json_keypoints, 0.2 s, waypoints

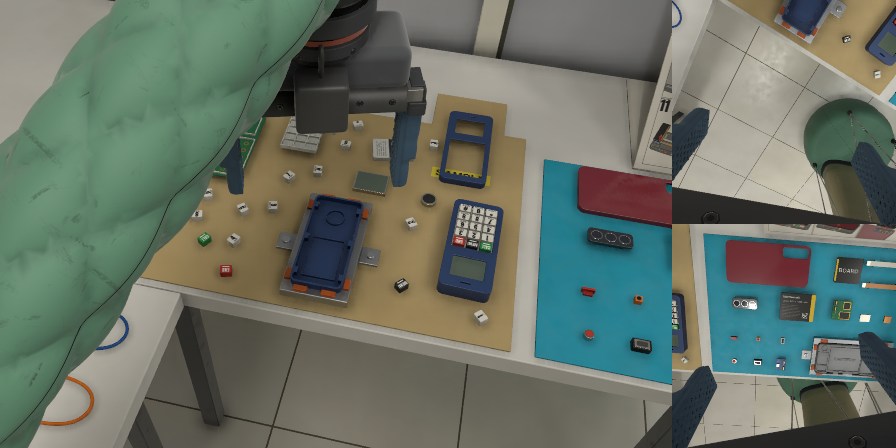R 612 74 1110, 0 0 -100, 0 -100 0, 110. L 477 516 1085, 0 0 -100, 0 -100 0, 110. Base. Camera 117 539 1458, 64 -7 -77, -8 -100 2
{"right": {"points": [611.7, 74.6, 1229.6, 611.7, 139.3, 1109.4, 611.6, 9.3, 1109.7]}, "left": {"points": [477.7, 516.5, 1205.2, 477.5, 451.5, 1085.2, 477.5, 581.5, 1085.2]}, "base": [0.0, 0.0, 0.000]}

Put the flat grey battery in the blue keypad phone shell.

{"right": {"points": [600.1, 79.4, 1229.6, 600.0, 144.2, 1109.5, 600.0, 14.2, 1109.7]}, "left": {"points": [477.3, 516.5, 1205.0, 477.3, 451.5, 1085.0, 477.3, 581.5, 1085.0]}, "base": [10.6, -4.4, 0.000]}
